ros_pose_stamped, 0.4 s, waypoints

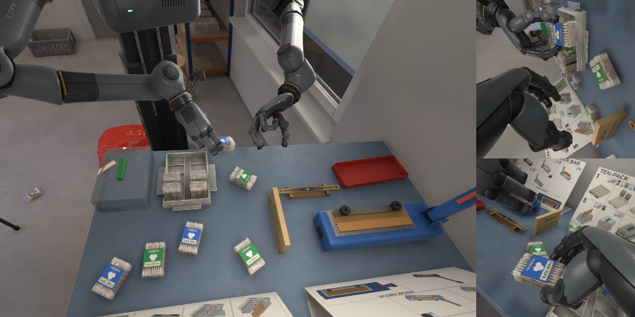R 455 2 95, 20 36 -91, 97 -17 15, 43, tips 17 16 124, 26 76 125, 6 76 124, -13 42 57. L 577 117 154, 82 -38 -43, 43 90 2, 52, tips 17 -12 124, 27 -81 125, 6 -81 125, -13 -40 67. Camera 869 -224 617, -49 39 -78, 53 84 8
right_pose: {position: {x: 0.4549, y: 0.0024, z: 0.0945}, orientation: {x: -0.739, y: -0.641, z: -0.196, w: 0.071}}
right_gripper: {position: 0.0432}
right_thumb: {thumb_x: 0.0168, thumb_y: 0.0161, thumb_z: 0.1236}
right_index: {index_x: 0.0262, index_y: 0.0758, index_z: 0.1245}
right_middle: {middle_x: 0.0056, middle_y: 0.0756, middle_z: 0.1243}
right_ring: {ring_x: -0.0135, ring_y: 0.0421, ring_z: 0.0572}
left_pose: {position: {x: 0.5769, y: 0.1172, z: 0.1537}, orientation: {x: 0.189, y: 0.824, z: -0.110, w: 0.523}}
left_gripper: {position: 0.0520}
left_thumb: {thumb_x: 0.0169, thumb_y: -0.0121, thumb_z: 0.1236}
left_index: {index_x: 0.0266, index_y: -0.0806, index_z: 0.1249}
left_middle: {middle_x: 0.0056, middle_y: -0.0806, middle_z: 0.1248}
left_ring: {ring_x: -0.0131, ring_y: -0.0404, ring_z: 0.0667}

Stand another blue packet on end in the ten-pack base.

right_pose: {position: {x: 0.4483, y: -0.0337, z: 0.1136}, orientation: {x: -0.616, y: -0.772, z: -0.146, w: -0.055}}
right_gripper: {position: 0.0293}
right_thumb: {thumb_x: 0.0181, thumb_y: 0.0324, thumb_z: 0.1213}
right_index: {index_x: 0.0253, index_y: 0.0677, index_z: 0.1234}
right_middle: {middle_x: 0.0056, middle_y: 0.0673, middle_z: 0.1223}
right_ring: {ring_x: -0.0132, ring_y: 0.0413, ring_z: 0.0576}
left_pose: {position: {x: 0.5768, y: 0.1174, z: 0.1537}, orientation: {x: 0.189, y: 0.824, z: -0.110, w: 0.523}}
left_gripper: {position: 0.0533}
left_thumb: {thumb_x: 0.0168, thumb_y: -0.0121, thumb_z: 0.1236}
left_index: {index_x: 0.0264, index_y: -0.0808, index_z: 0.1249}
left_middle: {middle_x: 0.0056, middle_y: -0.0807, middle_z: 0.1248}
left_ring: {ring_x: -0.0132, ring_y: -0.0406, ring_z: 0.0662}
